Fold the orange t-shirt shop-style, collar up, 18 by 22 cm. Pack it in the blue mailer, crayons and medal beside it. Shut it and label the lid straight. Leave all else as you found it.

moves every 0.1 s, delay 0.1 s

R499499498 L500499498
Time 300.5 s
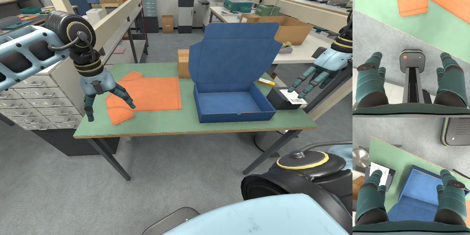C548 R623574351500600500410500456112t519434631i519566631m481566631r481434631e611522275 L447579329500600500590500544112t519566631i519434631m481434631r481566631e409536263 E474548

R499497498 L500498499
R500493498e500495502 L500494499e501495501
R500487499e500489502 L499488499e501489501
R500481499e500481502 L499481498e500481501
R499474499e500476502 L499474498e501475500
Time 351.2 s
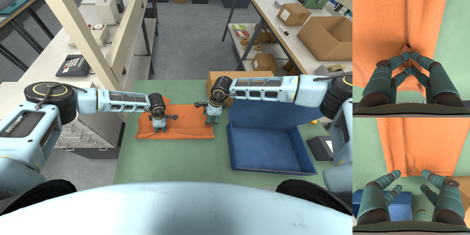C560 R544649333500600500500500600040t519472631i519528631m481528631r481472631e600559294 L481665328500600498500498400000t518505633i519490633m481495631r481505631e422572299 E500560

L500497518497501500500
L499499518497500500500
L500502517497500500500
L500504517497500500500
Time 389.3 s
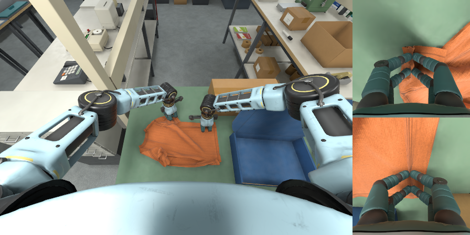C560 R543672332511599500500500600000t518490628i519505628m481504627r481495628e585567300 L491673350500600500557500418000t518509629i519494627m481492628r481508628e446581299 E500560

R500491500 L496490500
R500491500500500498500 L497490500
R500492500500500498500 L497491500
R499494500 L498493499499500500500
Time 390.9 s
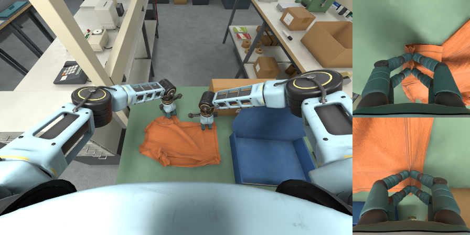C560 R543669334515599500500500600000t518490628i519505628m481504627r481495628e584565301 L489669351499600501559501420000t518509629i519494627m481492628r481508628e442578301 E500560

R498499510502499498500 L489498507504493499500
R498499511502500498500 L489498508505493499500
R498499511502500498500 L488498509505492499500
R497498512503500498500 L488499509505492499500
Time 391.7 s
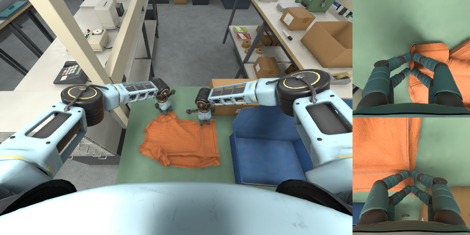C560 R542668341519598505499495600000t518490628i519505628m481504627r481495628e579566302 L483669357501599511571507430000t518509629i519494627m481492628r481508628e437577301 E500560

R497500513503499498500 L487500510505491499500
R497501512503500499500 L487501510505491499500
R497502512503500500500 L486502509505492499500
R497502512503500500500 L487502509505492499500
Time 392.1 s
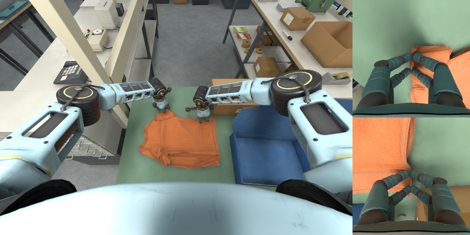C560 R541669346521598508498492600000t518490628i519505628m481504627r481495628e576567303 L479669361500599516578510438000t518509629i519494627m481492628r481508628e435577301 E500560

R498502512503499500500i500473482 L487502509505492498500
R498502512503499500500 L488501508504493498500
R498502510503499500500 L489501508504493498500
R497502510 L489501507504493499500
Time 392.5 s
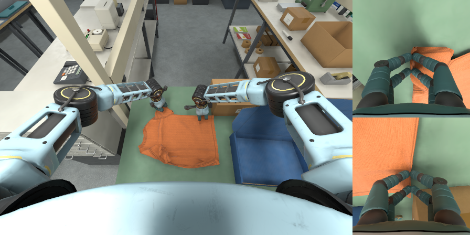C560 R540670350521597511497489599000t518490628i519505628m481504627r481495628e573569303 L474670365501598522583512446000t518509629i519494627m481492628r481508628e433578300 E500560

R498501509502500500500 L490501507504493499500
R498501508502500500500 L491501506503494499500
R499500505 L493501504
R499500502
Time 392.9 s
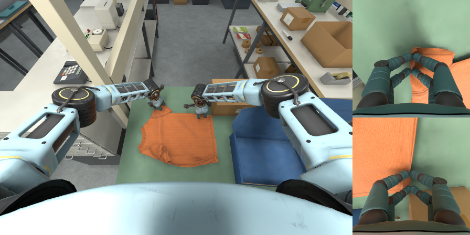C560 R540670353521597513497487599000t518489628i519505628m481504627r481495628e571570303 L471670367500597525587512453000t518509629i519494627m481492628r481508628e432578300 E500560

L499499500501499500500
L500499499
hold
hold
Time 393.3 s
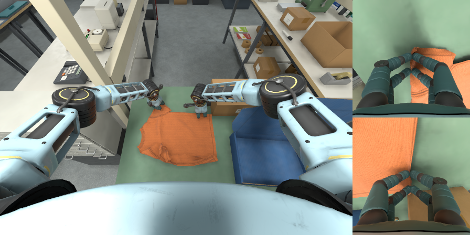C560 R540670354521597514497487599000t518489628i519505628m481504627r481495628e571570303 L471670368500597526588513454000t518509629i519494627m481492628r481508628e432578300 E500560

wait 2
R500500499 L498500499
R500501500499500501500 L496500499
R499502500 L494501499499500500500
R499502500499500502500 L494501500
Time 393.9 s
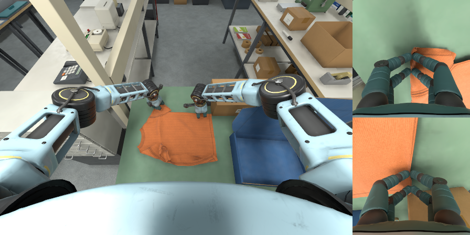C560 R539671354520597513497487599000t518489628i519505628m481504627r481495628e571571303 L470671368500597526588513454000t518509629i519494627m481492628r481508628e432578300 E500560

R499502500499500502500 L493501500
R499502500 L494501500499501500500
R499502500499500502500 L493501499
L494501499
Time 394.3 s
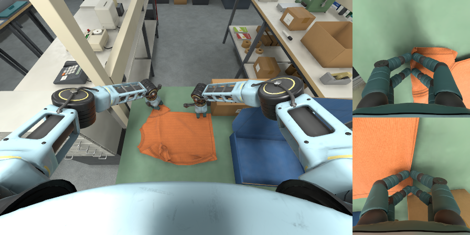C560 R539672355518598512497488599000t518489628i519505628m481504627r481495628e571571303 L468671368500597525588512453000t518509629i519494627m481492628r481508628e431579299 E500560

R499501500499501501500 L495500499
hold
R500500499
hold
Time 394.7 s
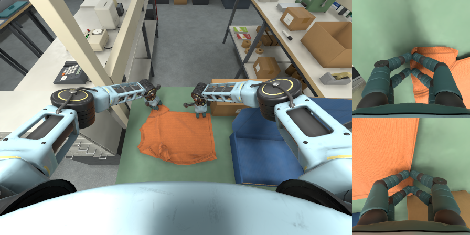C560 R539672355517598511498489599000t518489628i519505628m481504627r481495628e570572302 L467672368500597524587512453000t518509629i519494627m481492628r481508628e431579299 E500560

hold
hold
hold
R501499499
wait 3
Rt500516493i500477485m500478486r500522486 L499498499t501484492i500522487m500524485r500476485
R500498499t500505498i500492495m500493496r500508496 Lt501495497i500508496m500510495r500490495
R500498500t500492502i500511502m500511503r500489502 L498498499t501509501i500490502m500492501r500508501
Rt500487502i500518503m500518503r500483503 L498498500t501514503i500483504m500485503r500515503
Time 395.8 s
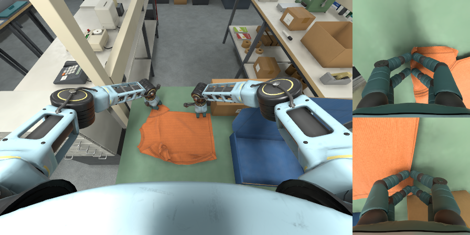C560 R539672355517598511498489599000t518489629i519506628m481506628r481493628e570572302 L466671368500597524587512453000t518511629i519494627m481492628r481509628e431579299 E500560

R500498501t500485503i500520503m500517503r500484503 L498498500t500515503i500480504m500482503r500517503
R500498501t500492502i500513502 L498498500t500508501i500487502m500488502r500512502
R500497501t500498501i500505501 L498497500t500502500i500495501m500495501r500505501
R500497501t500501500i500501500 Lr500501500
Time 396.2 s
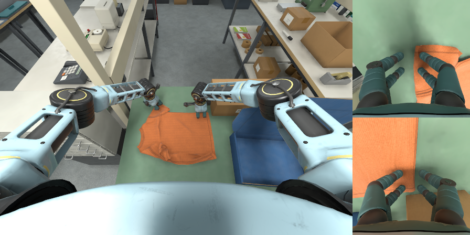C560 R539672356517598511498489599031t518476631i519523631m481522631r481479631e570572302 L466671369500597524587512453031t519524631i519477631m481477631r481523631e431578299 E500560

L498498499
R500498501 L498498499m500501500
R500498500 L498498499499499500500
R500498500 L499498500
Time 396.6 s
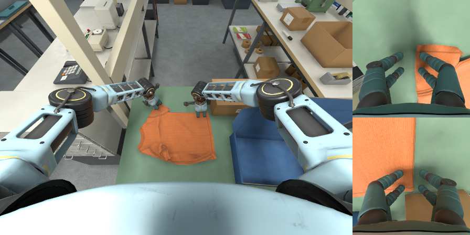C560 R539671356517598511498489599030t518477631i519523631m481523631r481478631e570572303 L465671369500597524587512453030t519523631i519477631m481477631r481523631e430578299 E500560

hold
L500499499500500500500
hold
hold
R499491498499499499500 L499490496501502500500
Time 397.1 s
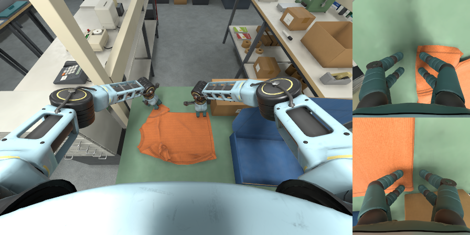C560 R539671356517598511498489599030t518477631i519523631m481523631r481477631e569572303 L465670369500597524588511453030t519523631i519477631m481477631r481523631e431578299 E500560

R498483497 L499481494501503501500
R497476496500500498500 L500473492501505501500
R497473495500500497500 L499470490500506502500
R497475489 L501474482499509502500
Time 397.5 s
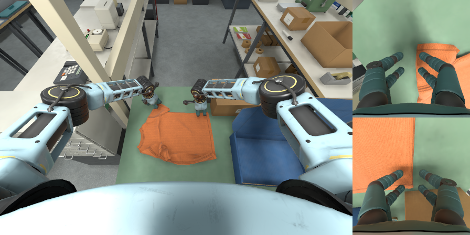C560 R538667356518598510497490599030t518477631i519523631m481523631r481477631e571569303 L465666368500597525586513451030t519523631i519477631m481477631r481523631e426575300 E500560

R497479482500500498500 L502479474497512502500
R498483475500500498500 L502483467496515502500
R499486470 L502485463495516503500
R499488466 L503486460495518503500
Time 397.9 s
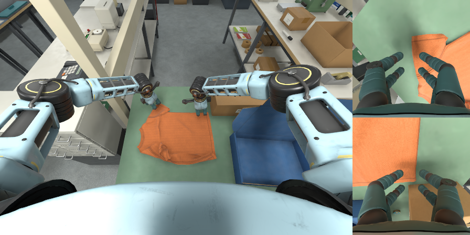C560 R537660352521597511497490599030t518477631i519523631m481523631r481477631e574563304 L465659362501597523580513441030t519523631i519477631m481477631r481523631e419570299 E500560

R499488465 L503486459494518503500
R499489463499500499500 L503486458494519503500
R499488463 L503485457494519504500
R499488462499500498500 L503485456494519504500
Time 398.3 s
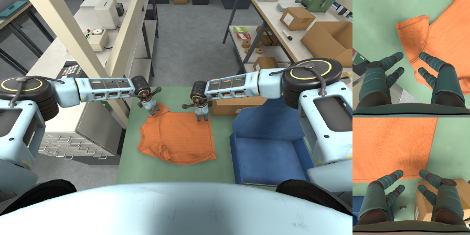C560 R537656341522597511497490599030t518477631i519523631m481523631r481477631e579559303 L466654350501598518566512426030t519523631i519477631m481477631r481523631e412566297 E500560

R499488461 L503485456494520504500
R500489461e506488499 L504487456494519503500
R501490461e508489498 L504490455495518502500e489492495
R503493461498501501500 L504494454495517502500
